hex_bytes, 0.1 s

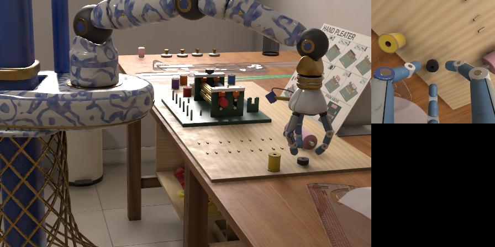R 298 484 1422, 0 100 0, 79 0 61, 52, tips 0 -34 146, 30 17 147, -30 17 146. Base. Camera 1338, 1 29 96, 100 -2 0

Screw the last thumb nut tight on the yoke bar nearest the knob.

8037FC82F800800800A2B80080D8007EC7FA80080D7F9800800800800
